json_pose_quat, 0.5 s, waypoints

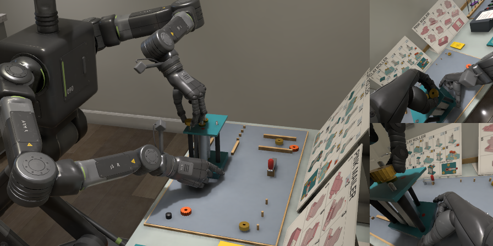R 490 -52 30, -1 77 -64, 100 1 0, 71, tips 15 -12 123, 15 105 124, 6 43 74, -10 40 66, -22 39 60. L 457 -43 185, 0 0 -100, -96 29 0, 18, tips 15 -30 124, 24 -64 125, 7 -62 125, -10 -43 56, -22 -42 51. Base. Camera 895 -1253 821, -31 84 -45, 94 32 -6
{"right": {"position": [0.490, -0.052, 0.030], "rotation": [0.300, -0.637, -0.645, -0.297], "gripper": 0.071, "thumb": [0.015, -0.012, 0.123], "index": [0.015, 0.105, 0.124], "middle": [0.006, 0.043, 0.074], "ring": [-0.010, 0.040, 0.066], "little": [-0.022, 0.039, 0.060]}, "left": {"position": [0.457, -0.043, 0.185], "rotation": [0.002, -0.594, 0.804, 0.000], "gripper": 0.018, "thumb": [0.015, -0.030, 0.124], "index": [0.024, -0.064, 0.125], "middle": [0.007, -0.062, 0.125], "ring": [-0.010, -0.043, 0.056], "little": [-0.022, -0.042, 0.051]}, "base": [0.000, 0.000, 0.000]}

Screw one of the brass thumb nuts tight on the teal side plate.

{"right": {"position": [0.490, -0.048, 0.025], "gripper": 0.056, "thumb": [0.015, 0.000, 0.126], "index": [0.015, 0.092, 0.127], "middle": [0.006, 0.043, 0.073], "little": [-0.021, 0.039, 0.059]}, "left": {"position": [0.457, -0.043, 0.186], "gripper": 0.003, "thumb": [0.016, -0.041, 0.121], "index": [0.023, -0.058, 0.124], "middle": [0.006, -0.057, 0.123], "ring": [-0.010, -0.044, 0.056], "little": [-0.021, -0.041, 0.051]}}
